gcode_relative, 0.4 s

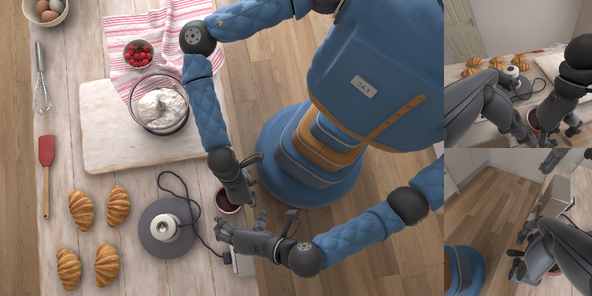R 454 -145 52, -44 6 -90, 71 63 -31, 13, tips 17 26 108, 26 67 109, 6 43 74, -13 40 66. L 559 -113 177, -35 -39 -85, -75 67 0, 96, tips 17 13 122, 29 -106 123, 6 -107 125, -13 -40 67. Camera 620 -127 1131, -19 -14 -97, -58 81 0

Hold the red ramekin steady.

T1 G91 G1 X-0.7 Y0.0 Z8.5 A0.0 B0.0 C0.0 S13.3
